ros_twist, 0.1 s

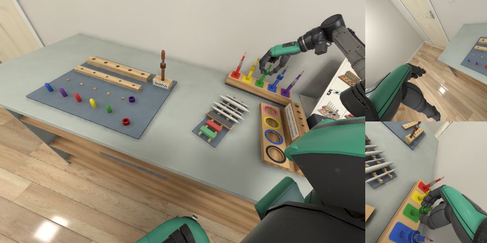R 443 -710 913, 6 -11 -99, 86 51 0, 19, tips 15 30 125, 24 63 125, 6 64 125, -10 40 66, -22 39 60. L 485 287 1289, 0 0 -100, -95 -30 0, 96, tips 15 12 123, 21 -106 124, 4 -106 125, -13 -107 122, -28 -104 102. Base. Head -32 39. Camera 165 -46 1211, 50 -42 -76, -52 -84 12

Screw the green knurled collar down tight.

right_twist: {linear: {x: 0.005, y: -0.003, z: -0.003}, angular: {x: -0.03, y: 0.03, z: -1.32}}
right_gripper: {position: 0.002}
right_thumb: {thumb_x: 0.000, thumb_y: -0.013, thumb_z: -0.004}
right_index: {index_x: 0.000, index_y: 0.000, index_z: 0.000}
right_middle: {middle_x: 0.000, middle_y: 0.000, middle_z: 0.000}
right_ring: {ring_x: 0.000, ring_y: 0.000, ring_z: 0.000}
right_little: {little_x: 0.000, little_y: 0.000, little_z: 0.000}
left_twist: {linear: {x: 0.000, y: 0.000, z: 0.000}, angular: {x: 0.00, y: 0.00, z: 0.00}}
left_gripper: {position: 0.096}
left_thumb: {thumb_x: 0.000, thumb_y: 0.000, thumb_z: 0.000}
left_index: {index_x: 0.000, index_y: 0.000, index_z: 0.000}
left_middle: {middle_x: 0.000, middle_y: 0.000, middle_z: 0.000}
left_ring: {ring_x: 0.000, ring_y: 0.000, ring_z: 0.000}
left_little: {little_x: 0.000, little_y: 0.000, little_z: 0.000}
cmd_vel: {linear: {x: 0.000, y: 0.000}, angular: {z: 0.00}}
head: {pan: 0.00, tilt: 0.00}
